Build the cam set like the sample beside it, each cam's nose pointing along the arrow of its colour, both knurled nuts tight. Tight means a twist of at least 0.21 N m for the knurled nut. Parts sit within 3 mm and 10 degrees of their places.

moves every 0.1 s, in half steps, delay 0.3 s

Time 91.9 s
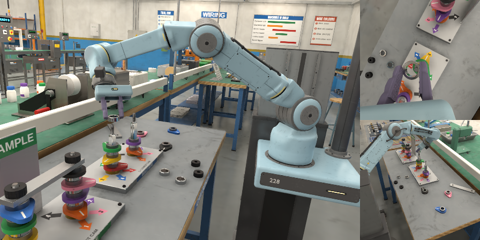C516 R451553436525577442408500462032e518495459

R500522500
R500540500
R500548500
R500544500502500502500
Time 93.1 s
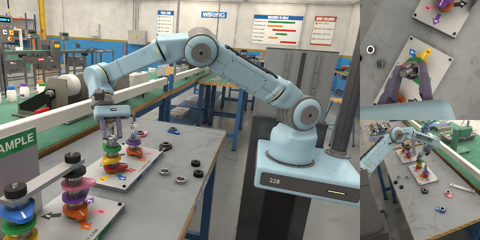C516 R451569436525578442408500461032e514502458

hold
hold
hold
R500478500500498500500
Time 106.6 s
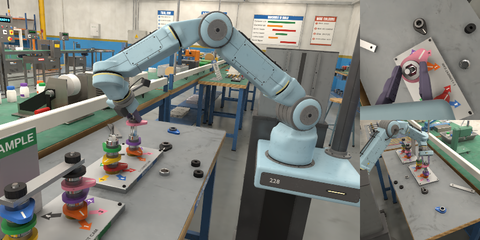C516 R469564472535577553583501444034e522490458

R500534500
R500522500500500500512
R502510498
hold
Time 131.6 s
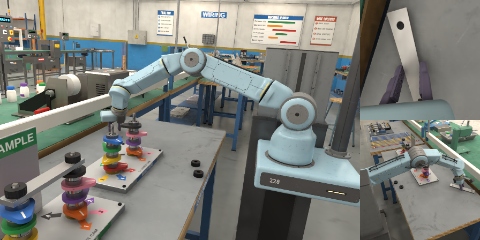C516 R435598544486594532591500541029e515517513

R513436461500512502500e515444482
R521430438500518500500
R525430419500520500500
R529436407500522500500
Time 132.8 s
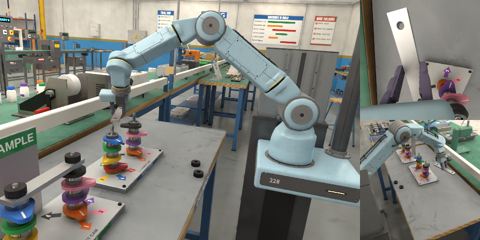C516 R449567502497594535600501506029e523487489

R532462397500522500500
R531468393500522500500
R530478401500520498500
R524486416500518498500
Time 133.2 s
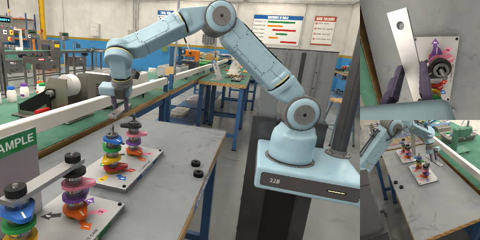C516 R456558480502594535599502489029e528480477

R518496440500514500500
R511502461500508500500
R505504480
R501502494
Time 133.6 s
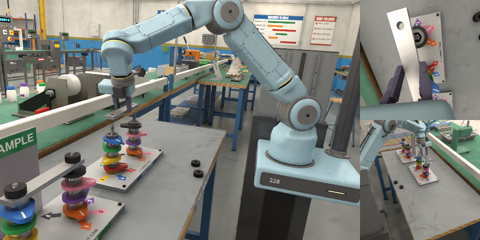C516 R461554461508594534597501475029e530478466

hold
hold
R500508500
R500516500
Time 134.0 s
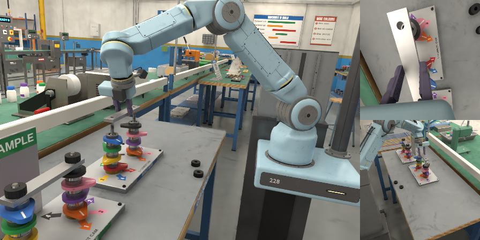C516 R463554456509594534596501472029e530479463

R500518500
R500514500
R500510500
hold
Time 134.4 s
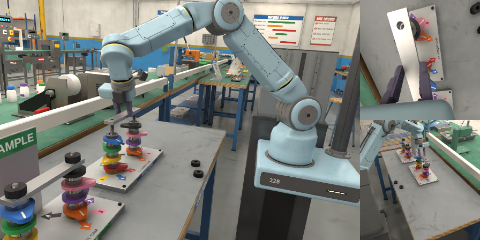C516 R463556456509594534596501472029e530479463

R500502500
hold
hold
hold
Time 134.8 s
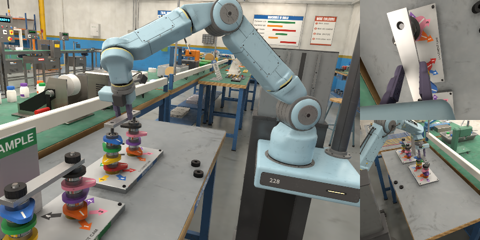C516 R463558456509594534596501472029e529480463

R500510500
R500520500
R500526500
R500522500e491508507
R500516500
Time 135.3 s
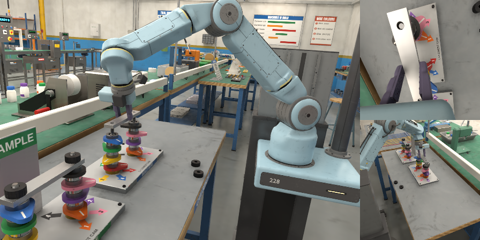C516 R463559456509594534596501472029e529480463

R500508500500500502511
R502504498
R504500499500500500500
hold
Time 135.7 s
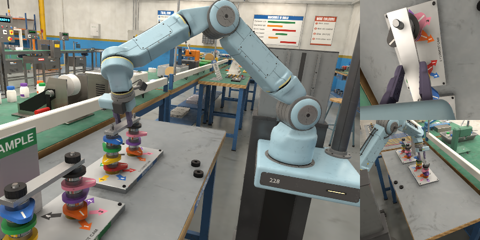C516 R463564456509594534596501472029e527482464

hold
hold
hold
hold
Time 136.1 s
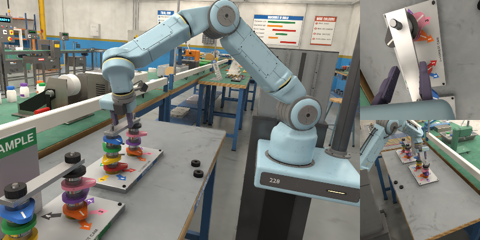C516 R463565456508594534596501472040e527482464

R508478503496488499500
R519458507494474501500
R550466517492460503500
R580492523490450501500
R597512527486442498500
R601526526486438498500
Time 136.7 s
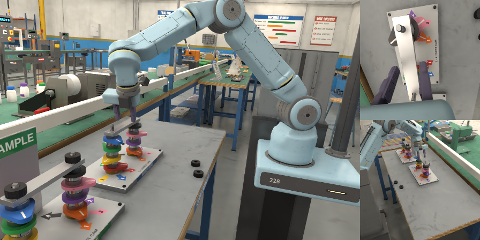C516 R467559457503595532599501485040e531477466

R599538526486438496500
R600544524487436494500
R594546523487438492500
R594552523487436490500
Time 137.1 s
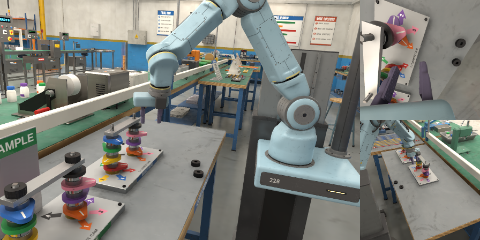C516 R488563462492597522595501530040e547464475

R586558522487436490500e508502545
R578564519489438488500e488514545
R565570513491444489500e465524534
R543570508493450489500e451534522
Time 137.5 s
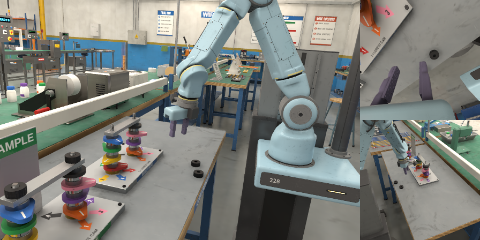C516 R506572467491599510575500567040e556459483

R524560505497462492500e450534511
R506542501499476496500
R500522500498488498500
hold
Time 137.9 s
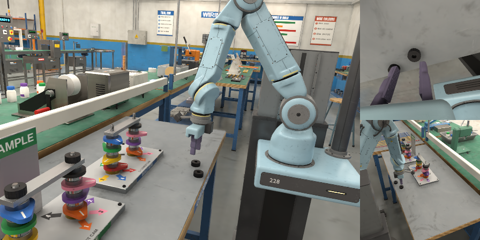C516 R521589470498600501536500593040e550463490

hold
hold
R498514500
R498528500
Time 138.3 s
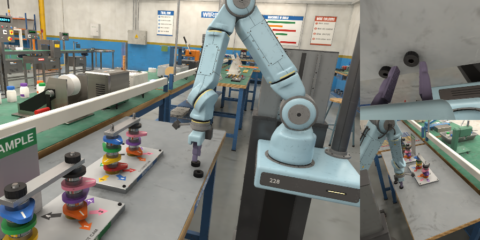C516 R521593470499600500528501596040e545467491

R498530500
R502524500502500500480
R502516502
R500508500500500500500
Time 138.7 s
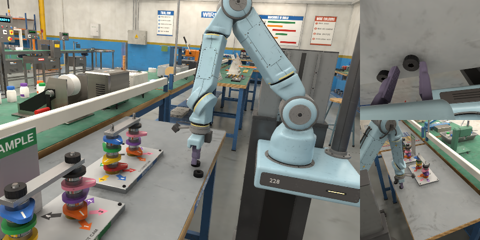C516 R521597470499600500528501596040e542469489

hold
hold
hold
hold
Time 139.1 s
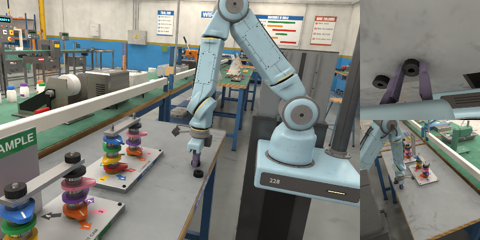C516 R521599470499600500528500596029e538471486

R496478501500502500500
R488452502500506500500
R469428506500514500500
R447414505500520500500
R428410506500524500500
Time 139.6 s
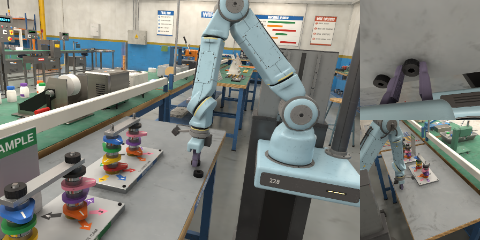C516 R521599470499600500529500596029e540470488

R414412508500526500500
R406422509500526498500
R402426509500526500500
R400430511500526500500
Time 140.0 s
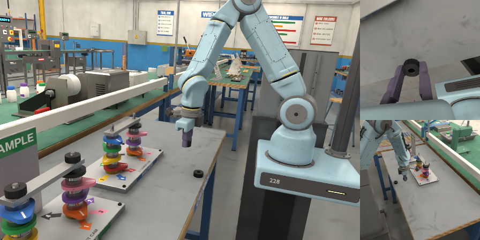C516 R510580471499600501542500591029e551464496

R400438511500526500500
R402452509500524500500
R412468508500520500500
R435482505500514502500
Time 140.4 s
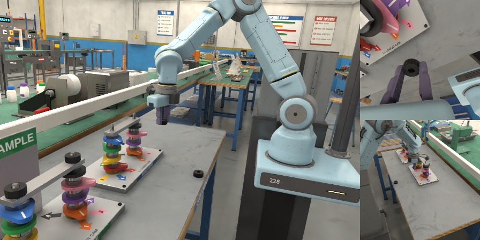C516 R489563474499600501559500580029e550465497

R455494504502510502500
R478498501
hold
hold
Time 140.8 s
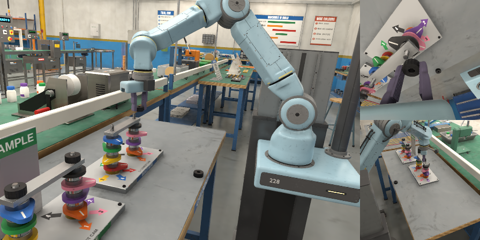C516 R470555475500600501571500570029e541471496

hold
R502510502
R502518502e495506509
R502520500500506500500e495506507
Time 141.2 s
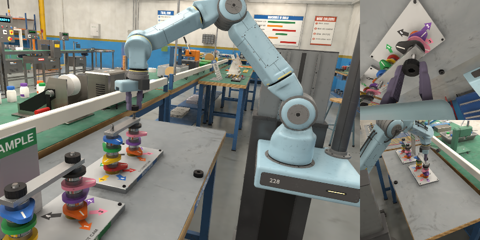C516 R467555475499600501572500569029e539472495

R500514500500512502500e496504501
R500508500502514502500
R500504500502512500500
R500502500
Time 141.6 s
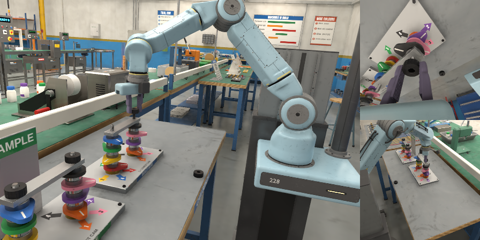C516 R467558476499600501574500568029e538473497

R500500500500502500500
hold
hold
R502506500500516500500
